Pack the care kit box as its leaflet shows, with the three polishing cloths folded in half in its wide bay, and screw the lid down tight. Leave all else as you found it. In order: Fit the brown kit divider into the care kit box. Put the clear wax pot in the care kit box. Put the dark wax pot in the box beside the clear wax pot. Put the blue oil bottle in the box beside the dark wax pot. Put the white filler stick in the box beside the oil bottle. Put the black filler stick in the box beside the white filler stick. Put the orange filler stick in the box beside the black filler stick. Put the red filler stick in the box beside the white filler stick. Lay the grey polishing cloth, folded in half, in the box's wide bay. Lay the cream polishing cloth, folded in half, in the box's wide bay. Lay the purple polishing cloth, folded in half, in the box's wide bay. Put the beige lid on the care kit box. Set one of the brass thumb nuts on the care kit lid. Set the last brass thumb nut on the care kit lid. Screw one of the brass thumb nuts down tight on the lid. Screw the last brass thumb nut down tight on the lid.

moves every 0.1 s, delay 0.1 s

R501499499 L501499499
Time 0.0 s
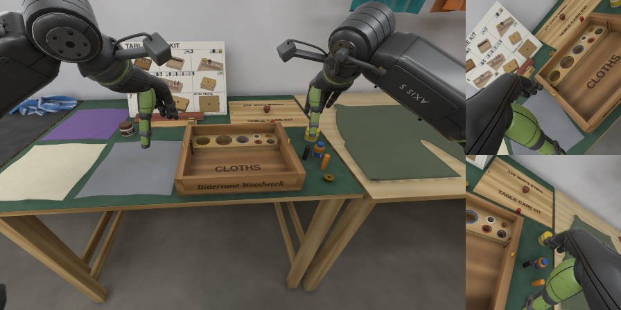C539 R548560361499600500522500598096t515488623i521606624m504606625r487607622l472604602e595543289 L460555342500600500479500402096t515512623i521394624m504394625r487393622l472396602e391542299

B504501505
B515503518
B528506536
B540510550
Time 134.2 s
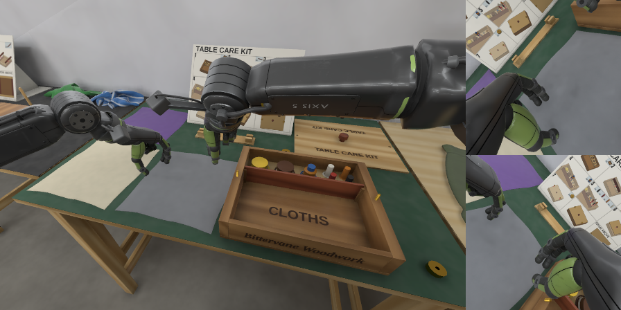C539 R487575342495600499485501599016t515532624i523563625m506562625r490540566l478539560e565518289 L445592352504600497443500418047t515484624i524422625m506422625r490460566l479460559e377552281

R499527499e499519509 L501503499
R500523499500500501500e502521509 L502503499
R500521498e500516507 L501503499
R500517498e499512505 L501502499
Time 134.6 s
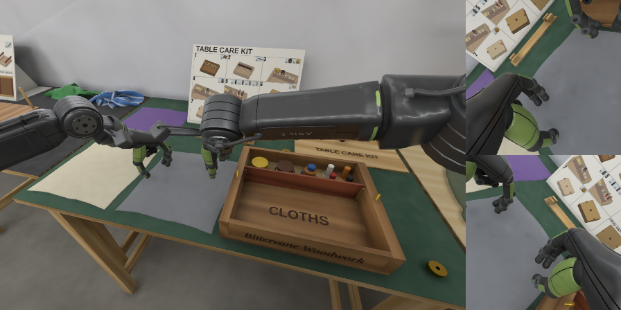C539 R486587342495600499485501599016t515532624i523563625m506562625r490540566l478539560e565526293 L446594352504600497443500418047t515484624i524422625m506422625r490460566l479460559e377552281

R500514499e499513505 L500501499
R501511499e501512504 L501501499
R501507499e500512504 L501500499
R501504499e500509503
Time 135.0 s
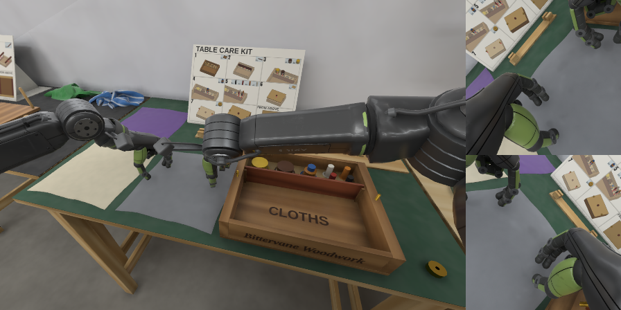C539 R485594342495600499485501599016t515532624i523563625m506562625r490540566l478539560e565531295 L446595352504600497443500418047t515484624i524422625m506422625r490460566l479460559e377553281

hold
hold
hold
R501499499t500487500i500512500m500513500 L501500499
R501500499t500484500i500515500m500516500 L501501499
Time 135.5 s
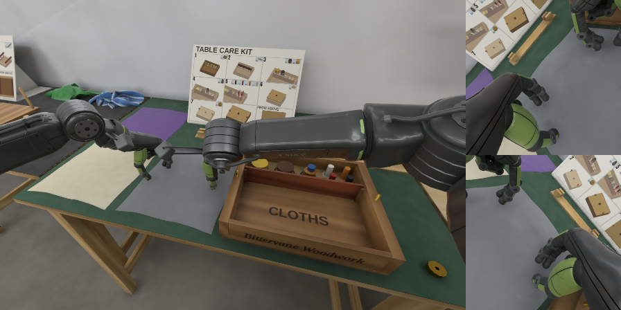C539 R485596342495600499485501599016t515532624i523563625m506562625r490540566l478539560e565533295 L446596352504600497443500418047t515484624i524422625m506422625r490460566l479460559e377553281

R501501499 L501501499
R501502500 L501501499
R500502500 L501502499
R500502499 L500502499
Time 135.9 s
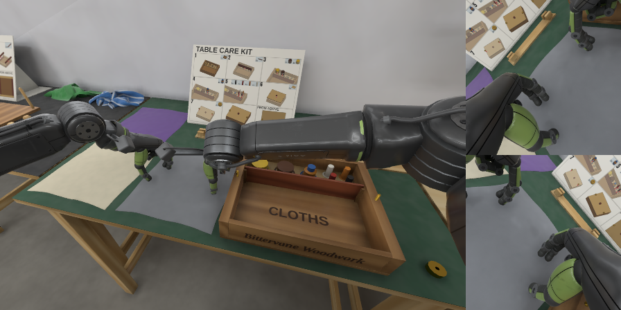C539 R486597342495600499485501599046t515516624i523577625m506578625r490540566l478539560e565534295 L446597352504600497443500418047t515484624i524422625m506422625r490460566l479460559e377553281

R501502499 L500502499
R501502499 L501502500
R501502500 L501502500
R501502500 L501501499
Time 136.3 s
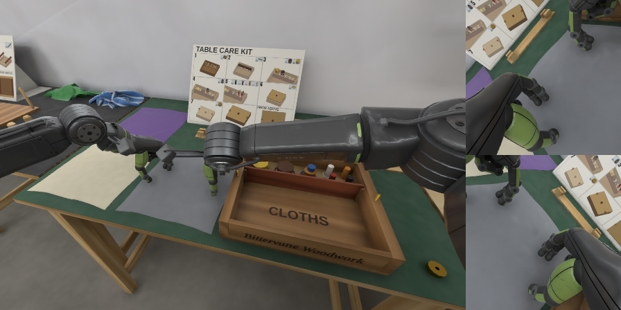C539 R486598342495600499485501599047t515515624i523578625m506578625r490540566l478539560e565535296 L446598352504600497443500418047t515484624i524422625m506422625r490460566l479460559e377553281

R501501499 L501501499
R501501499
L500500499
hold
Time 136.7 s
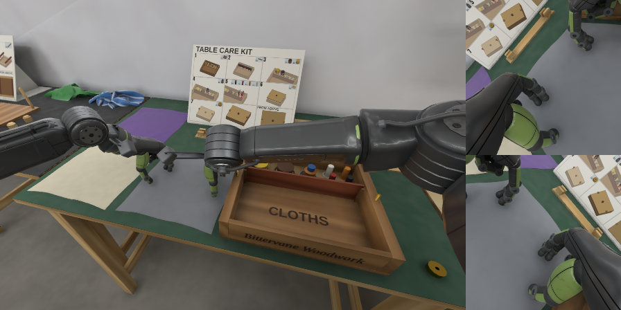C539 R486599342495600499485501599047t515515624i523578625m506578625r490540566l478539560e565535296 L446599352504600497443500418047t515484624i524422625m506422625r490460566l479460559e377553281

hold
L501498499
hold
R500499499 L501499499
R500500499 L501500499
R500502499 L501502499
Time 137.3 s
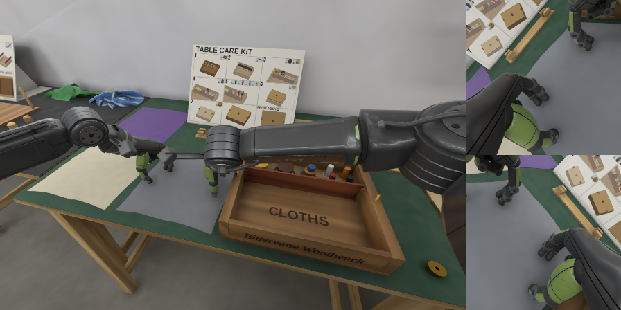C539 R486599342495600499485501599047t515515624i523578625m506578625r490540566l478539560e565535296 L446600352504600497443500418047t515484624i524422625m506422625r490460566l479460559e377553281

R501502499 L501502499
R501502498 L501503498m500500501
Lt500499500
R500503499
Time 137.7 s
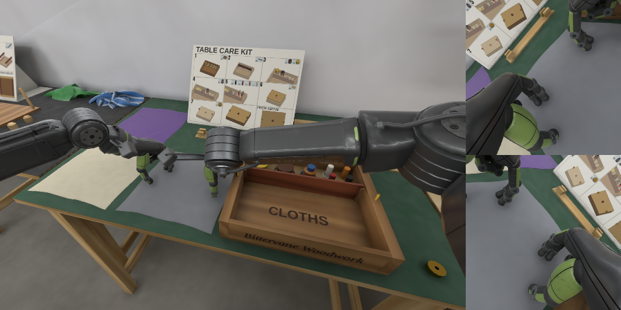C538 R485602344495600499485500599047t515515624i523578625m506577624r490540566l478539560e565538298 L446602354504600498443500418047t515485624i524422625m506423625r490460566l479460559e377555283

L501502499t500499501
Rm501500501 Lm501499501
R501502498
Rt501501500
Rm500501501
Lt500498500
Rt500505500i500495500m500496501 L500503499500501500500t500494499i500505500m500505500
hold
L501502499i500505500
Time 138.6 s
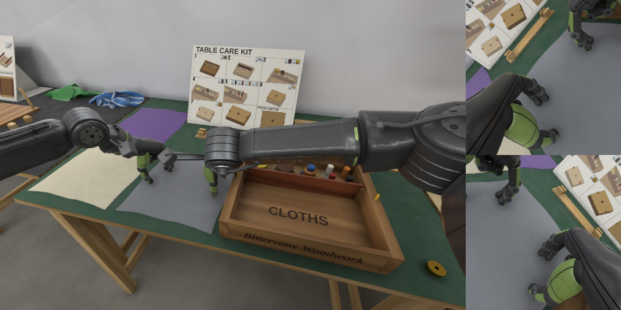C539 R486600343495600500485500599046t515516624i523577625m506578625r490540566l478539560e565536296 L446600353504600497442500418046t515484625i524423625m506423625r490460566l479460559e377554281

R500503498t500504500i500496500m499500500 Lt500495500i500505500m500501500
Ri500496500 Li500505500
Rt500503500i500496500m500501500 L500502497t500497500i500505500m500499500
Rt500504500i500496500 Lt500496500i500505500
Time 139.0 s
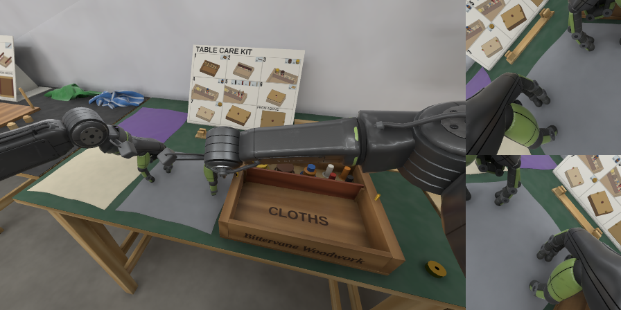C539 R485599343495600500485499599038t515521624i523571625m506577625r490540566l478539560e565536296 L446600353504600498442501418037t515479624i524430625m506424625r490460566l479460559e377554281

Rt500504500i500496500 Lt500496500i500505500
Rt500504500i500496500 Lt500496500i500505500
Rt500505500i500496500 L501503499t500495500i500505500
R500502499t500505500i500496500m500500501 Lt500495500i500505500
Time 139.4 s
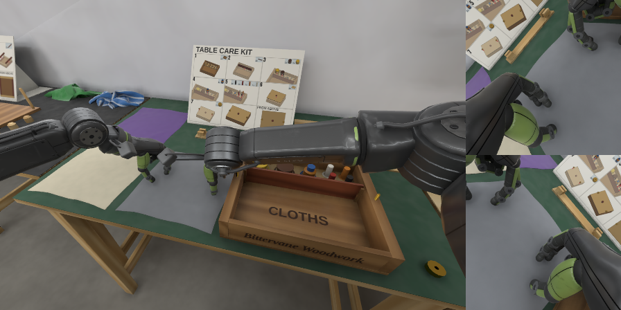C538 R485601344495600499485500599034t515523625i523566625m506578625r490540566l478539560e564538298 L445602354504600498442500418032t515477625i524436625m506423625r490460566l479460559e377556283

Rt500506500i500496500 Lt500497500i500505500
Rt500506499i500495500 L500502500t501499500i500505500
Rt500506499i500495500 Li500505500
Rt500506499i500495500 Li500505500
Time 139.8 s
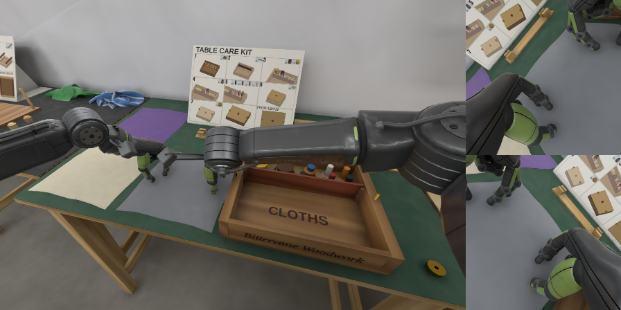C538 R485601344495600499485500599029t515526625i523561625m506578625r490540566l478539560e564538298 L445602354504600497442500418029t515476625i524442625m506423625r490460566l479460559e377555283

Rt500504500i500495500 L501502499i500505500
Ri500495500m500501500 Li500506500
R501503498t500502500i500495500 Li500506499
Rt500503500i500495500 Lt500497499
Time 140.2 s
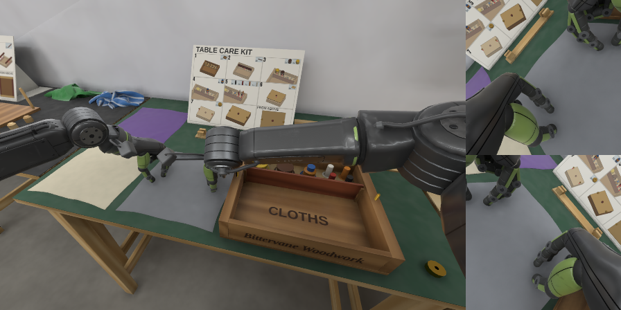C539 R485599343495600500485500599019t515532624i523555626m506577625r490540566l478539560e565536296 L446600353504600497442500418026t515477625i524448626m506423625r490460566l479460559e377554281

Rt500504500i500494499 Lt501489498i499503498m500504499r500500499l500500499
Ri500494498 Lt502482495i498505497m500508498r500500497l500500497
R501502499t500505500 Lt502478494i497506497m500511498
Rt500506500 L500502499i498505498r500500497
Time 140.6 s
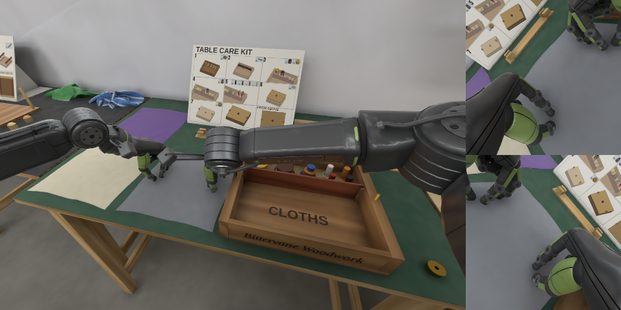C539 R485599342494600499485500599015t515533625i524549625m506578625r490540566l478539560e565536296 L446600353504600497442500418014t515468623i523454623m506425625r490460565l479460558e377554281

Lr500500497l501499498
R501499499t500506498i499501501m500498500 L501499499500500500500t500505503i501500501m500497501r500500503l500501503
Rt501514495i498497499m500493499r500501498l501501498 Lt500504503
R500500500t502519492i497492497m500489498r500500497 Lt500502502
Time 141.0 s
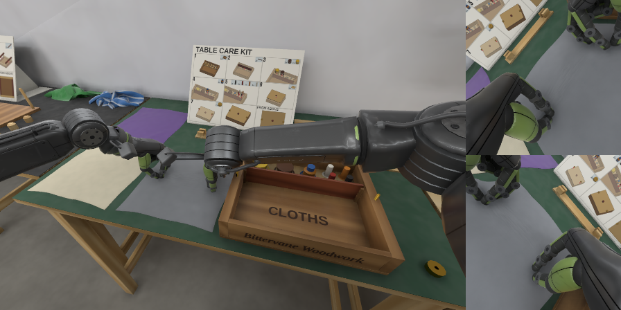C539 R485599342495600499485501599011t515536625i524548624m506578625r490540566l478539560e565535296 L446600353504600498442500419005t515462622i523453624m507431624r490460562l479460556e377554281

Rt502518493l501501497 Lt500499501
Ri498491496r500500497 L500500499t500498501
Ri497490496m500497500r500500497l501500498
Rt504511496i497490496m500498500r500500497l500500498 Lt500497501
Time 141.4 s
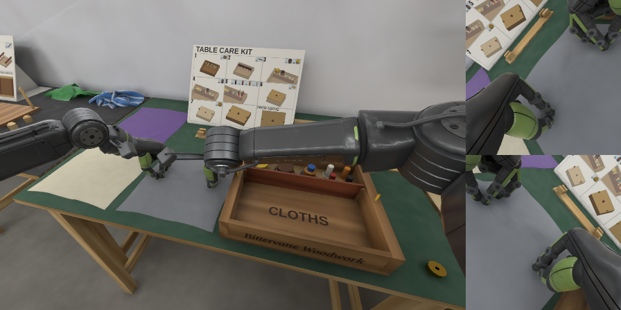C539 R485600342495600499485501599000t513547621i523548625m506568623r490540563l479540557e565536296 L446600352504600498442500419007t515463624i524453625m507428625r490460566l479461560e377554281

Rt502493504i500501500m500499502r500500504l500499503 Lt500495500
Rt503494504i501504501m500499502l500499504 Lt500495500
R501498499500501501500m500498501 L500501500500499500500t500492499
R501497500500502501500t503500502i500499500m500496500e501505501 L500500500500498499500
